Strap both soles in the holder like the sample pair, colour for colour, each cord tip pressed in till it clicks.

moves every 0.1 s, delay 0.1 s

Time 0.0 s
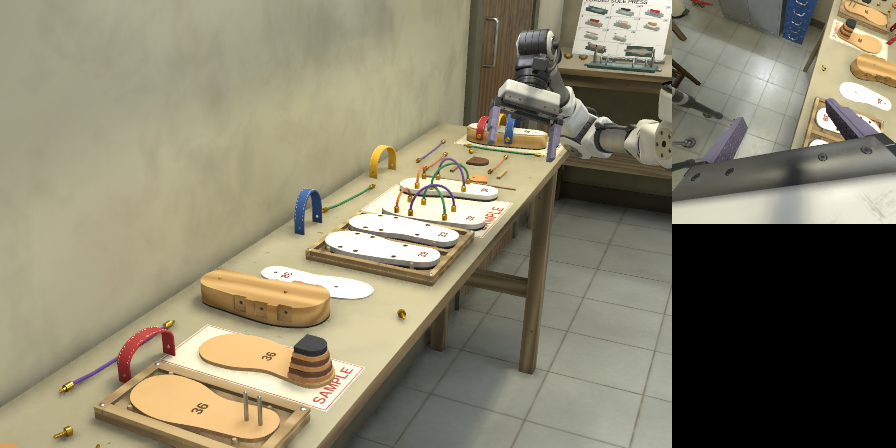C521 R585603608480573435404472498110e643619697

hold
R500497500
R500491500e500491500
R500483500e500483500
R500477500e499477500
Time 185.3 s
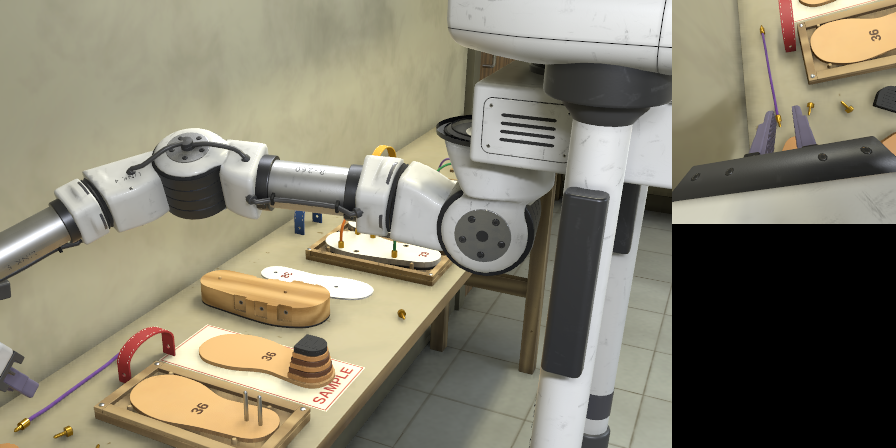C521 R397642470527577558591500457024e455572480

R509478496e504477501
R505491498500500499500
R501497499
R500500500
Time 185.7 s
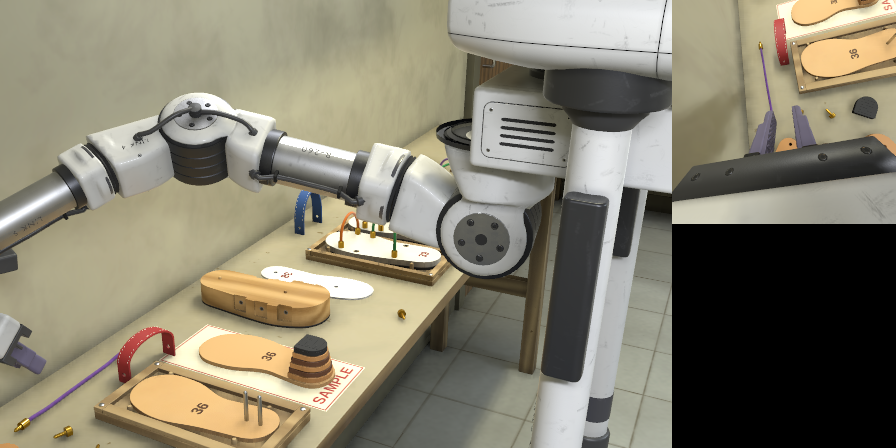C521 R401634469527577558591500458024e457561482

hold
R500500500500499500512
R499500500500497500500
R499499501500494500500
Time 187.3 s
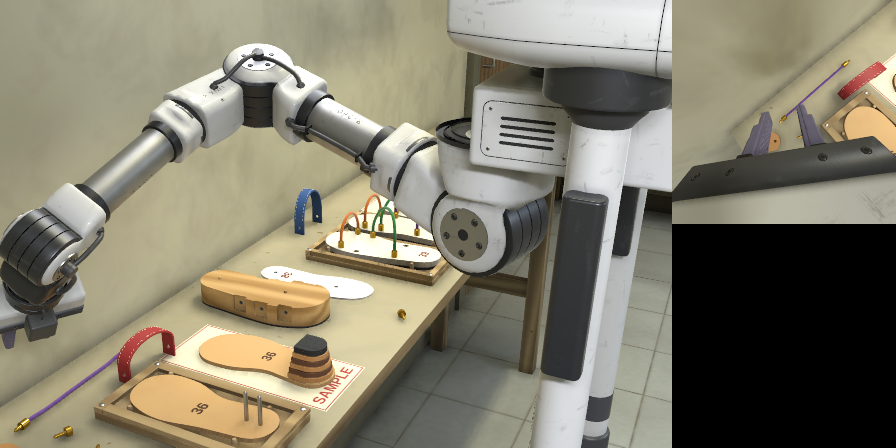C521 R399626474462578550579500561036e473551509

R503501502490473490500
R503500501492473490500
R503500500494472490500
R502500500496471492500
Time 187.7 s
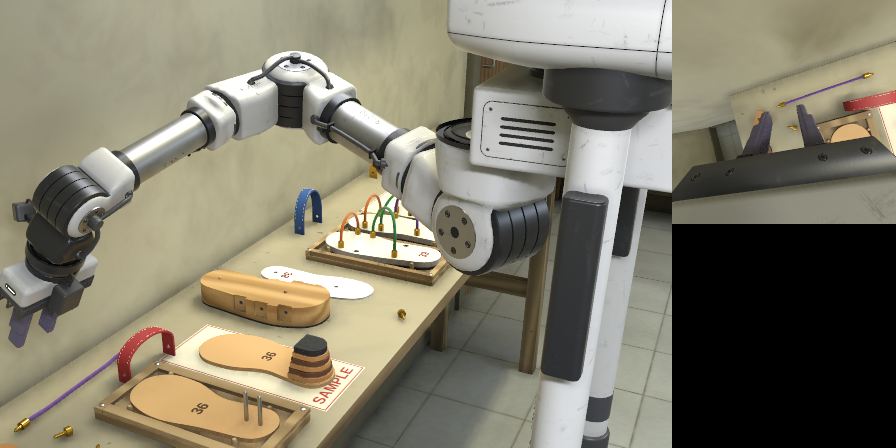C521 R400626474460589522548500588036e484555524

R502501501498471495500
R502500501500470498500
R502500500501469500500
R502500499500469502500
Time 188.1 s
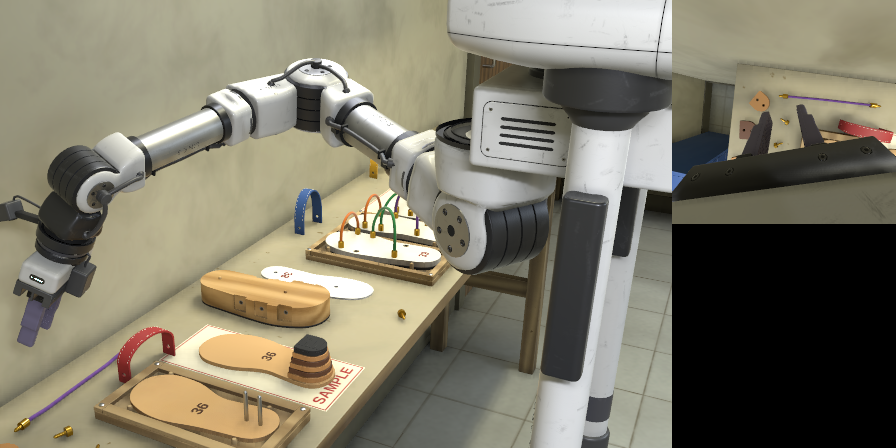C521 R401626474460592502505500600036e491559531

R502500500500469502500
R503501501500469502500
R503500500499469502500
R502500500499469502500
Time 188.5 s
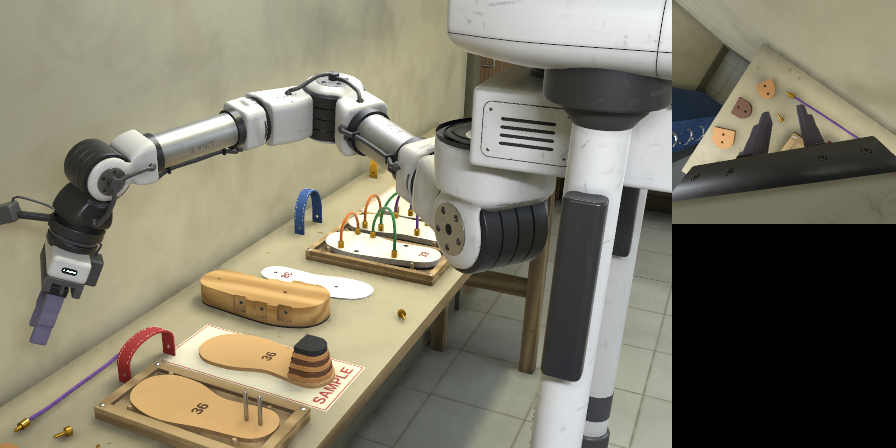C521 R402626474461591483460500591036e498565536

R502500501499469502500
R502501501498470503500
R501506502496473504500
R499511503493477506500
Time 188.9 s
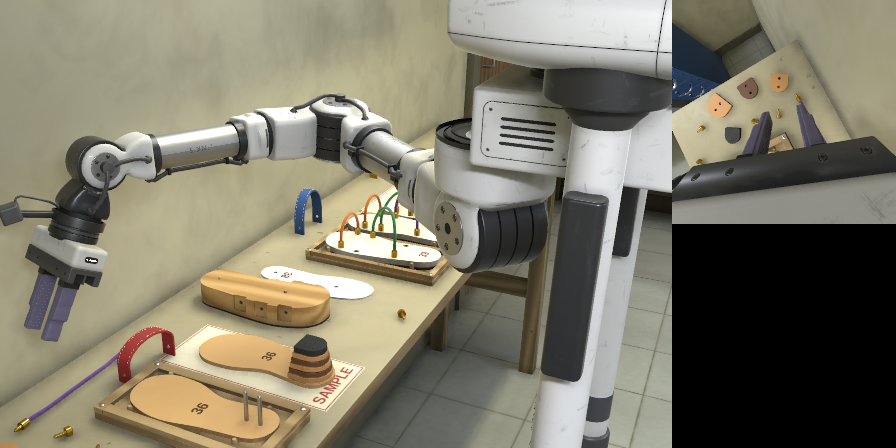C521 R403627474470588464424500565036e500574539

R497518505489483508500
R495524508486489509500
R493530509483494510500
R491534508482498510500
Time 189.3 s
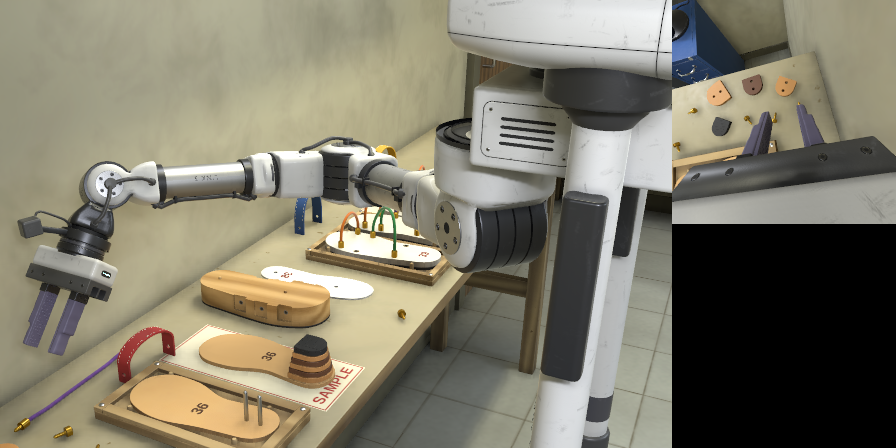C521 R401636477470576442411500546036e503591540

R489535505484500508500
R488532503488500506500
R490527500492500504500
R491521498496500503500
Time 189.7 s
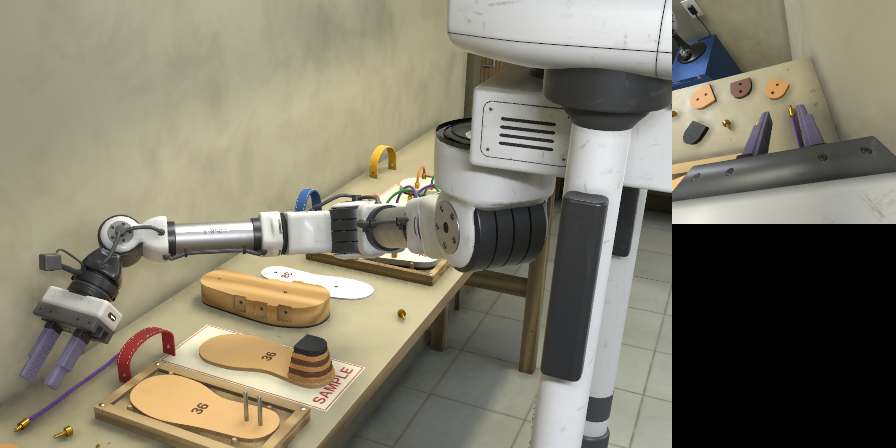C521 R397650478464558427411501545036e508613535

R493515497
R496509497500500500500
R499504499
hold
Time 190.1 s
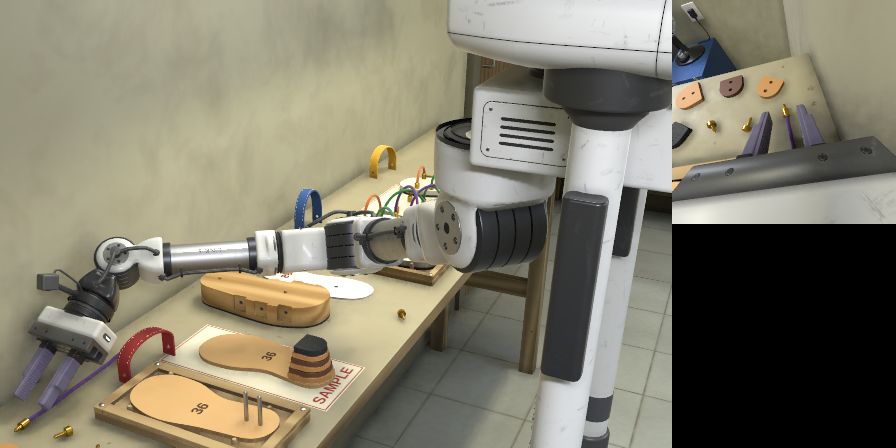C521 R394656477463556426410500545036e506619532

hold
hold
R499500500500500500488
R499502499
R498504498500498500500
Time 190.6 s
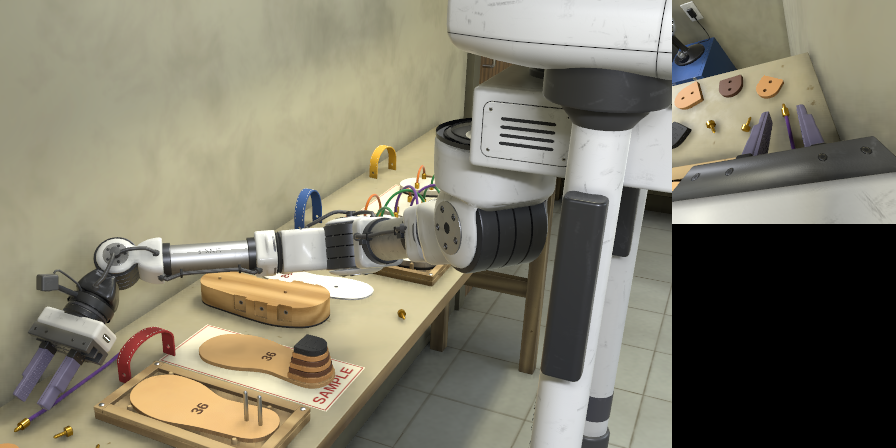C521 R394656477463556426411500545036e506619532

R498505497
R498504496501498500500
R498504497501498500500
R498504498500498500500
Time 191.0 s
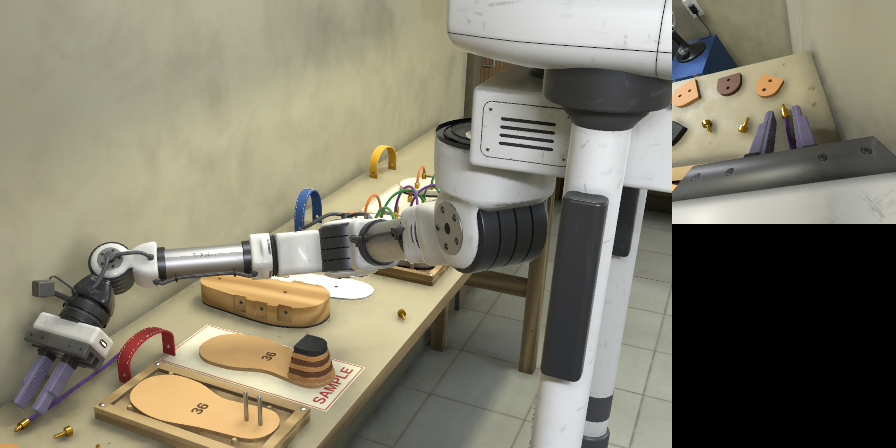C521 R394658476465557425409500542024e504619531

R498504498
R499504498
R500504498
R500504498
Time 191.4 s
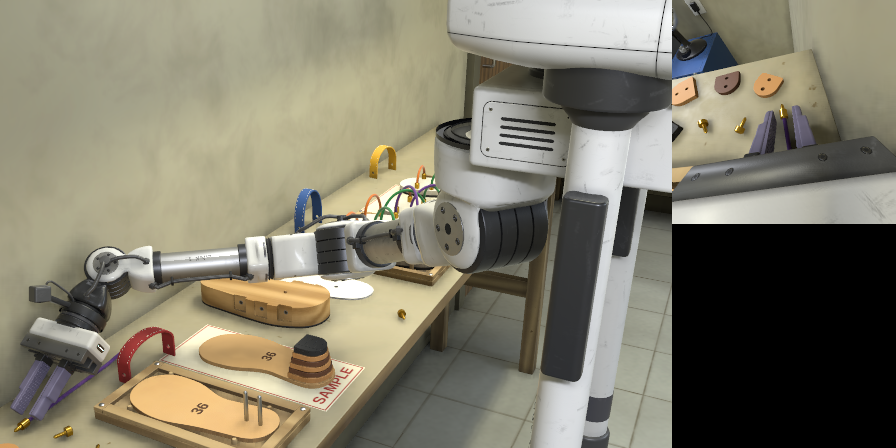C521 R393660475466556425409500541024e502619529

R499504498
R499504498
R500504498
R500504498
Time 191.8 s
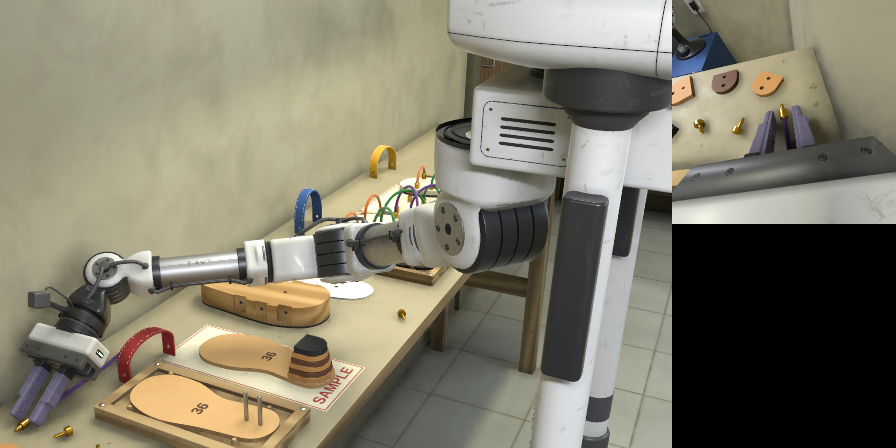C521 R393662474466556425409500541024e502620529

R500500500
hold
hold
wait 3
R500500499501499500476
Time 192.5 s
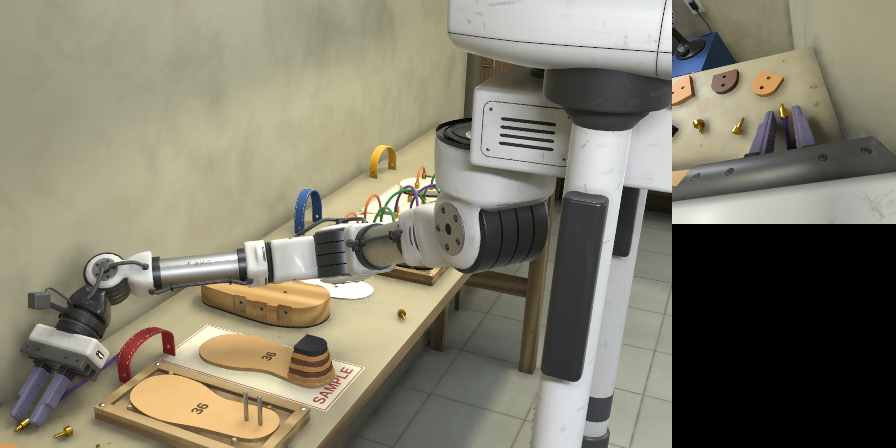C521 R393662474466556425409500541024e502620529

R500501499501498500500
hold
R500501500500499499500
hold
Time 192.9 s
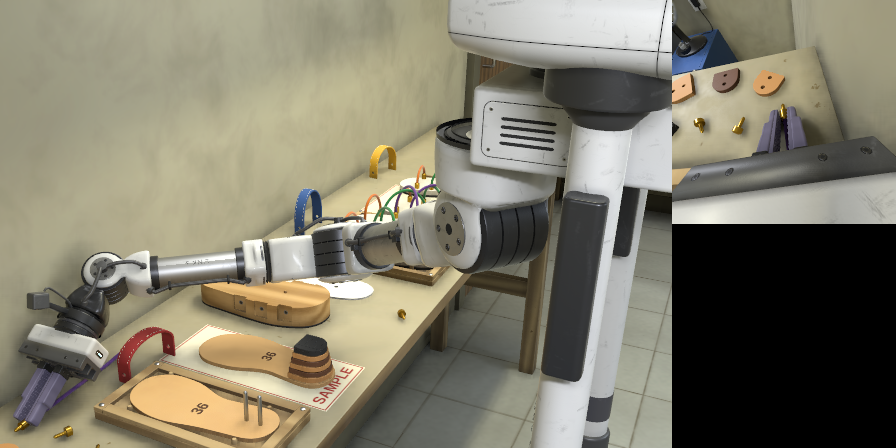C521 R393662474468557424408500539011e501620529

R500501500500500500500
hold
hold
R501497500
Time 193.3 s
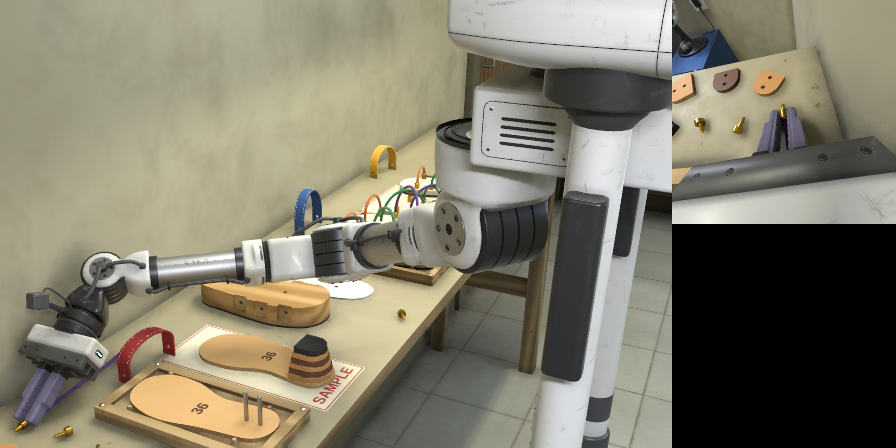C521 R393662474468557424408500539011e501620528

R501492501
R502485503501501500500
R504479504502502499500
R506472507503502498500
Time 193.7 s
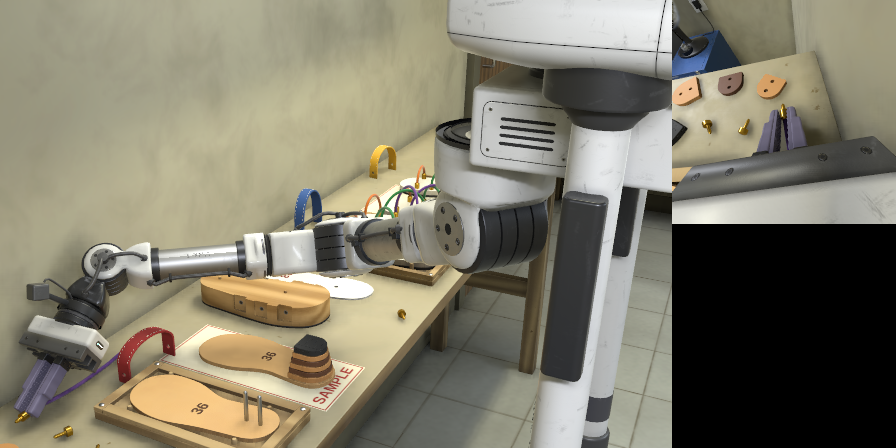C521 R393659474468557425408500539011e502618530

R507467510505501498500
R509460514507502497500
R510454516509502495500
R511449518511501494500
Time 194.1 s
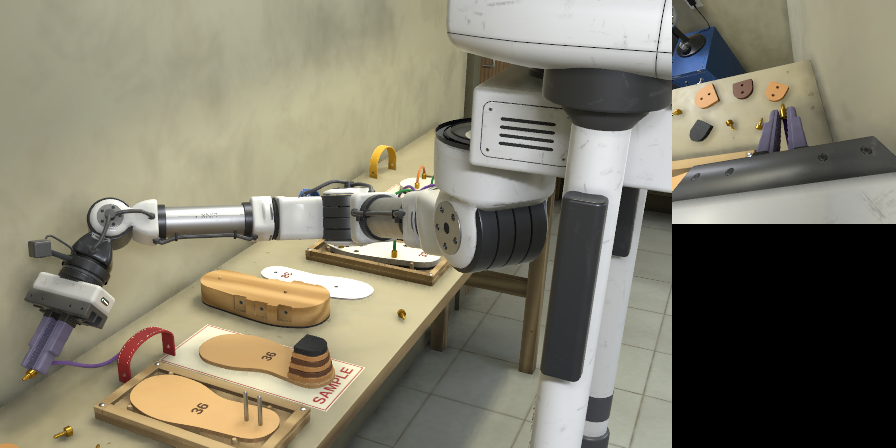C521 R397642480468565432410500543011e504608536

R511446519513501494500
R511444518514502493500
R511444518514502493500
R511446518513503493500
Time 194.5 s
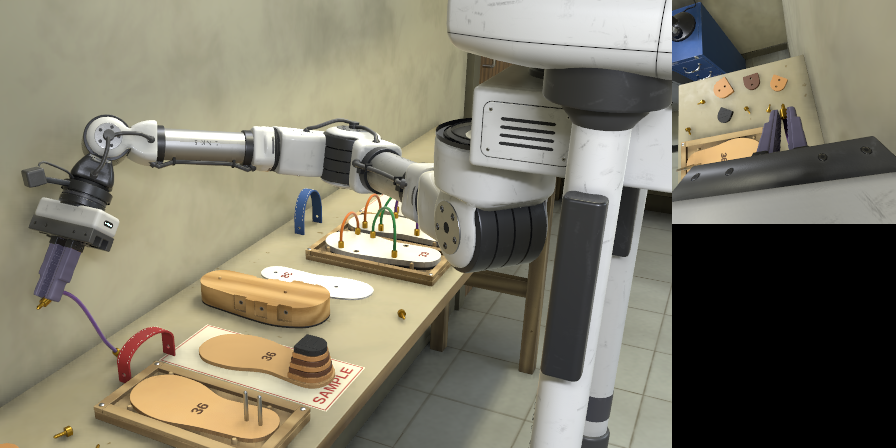C521 R401618489473580447411500545011e504585541

R513449517512504493500
R517453517510507494500
R521459519509511494500
R526467521508515494500
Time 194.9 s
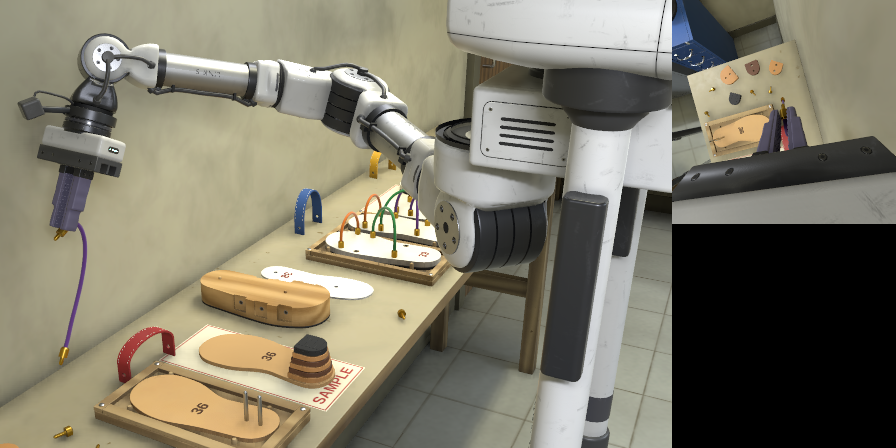C521 R408596497477590464415500553011e506564540

R530474522507517494500
R535482525506520494500
R539489528506524493500
R544496531505527493500e540490506
